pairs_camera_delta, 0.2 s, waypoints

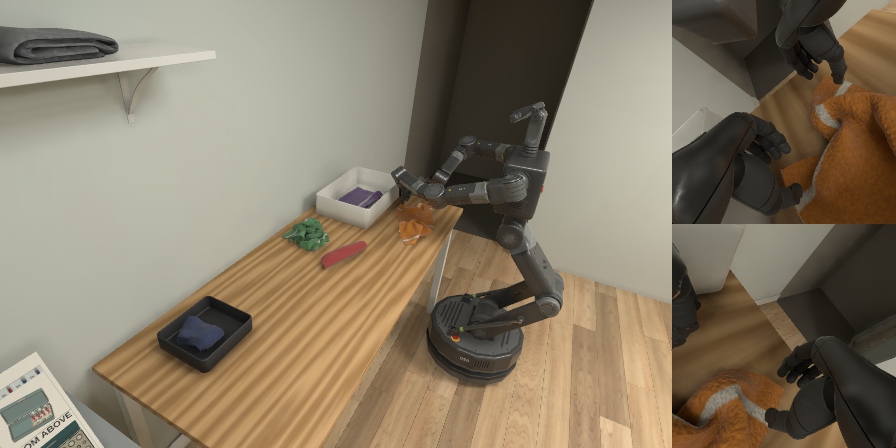R 544 -137 2284, -5 85 53, 10 -53 84, 40, tips 15 19 125, 21 74 125, 4 74 125, -12 75 122, -28 76 109. L 393 -134 2247, -5 86 50, -52 41 -75, 38, tips 15 -20 124, 21 -73 125, 4 -74 125, -12 -74 122, -28 -76 109. Base. Camera 1052, 5 -86 -50

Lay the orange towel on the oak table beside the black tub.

R: position x=-2 y=+14 z=+7 rotation rx=+0.0 ry=-1.0 rz=-0.3 grip=-1 thumb thumb_x=+0 thumb_y=+0 thumb_z=+0 index index_x=+0 index_y=+0 index_z=+0 middle middle_x=+0 middle_y=+0 middle_z=+0 ring ring_x=+0 ring_y=+0 ring_z=+0 little little_x=+0 little_y=-1 little_z=+0 | L: position x=-1 y=+16 z=+11 rotation rx=-0.1 ry=-1.1 rz=-0.8 grip=-1 thumb thumb_x=+0 thumb_y=+0 thumb_z=+0 index index_x=+0 index_y=+0 index_z=+0 middle middle_x=+0 middle_y=+0 middle_z=+0 ring ring_x=+0 ring_y=+0 ring_z=+0 little little_x=+0 little_y=-1 little_z=+0 | base forward=+1 left=+0 turn_left=+0.0
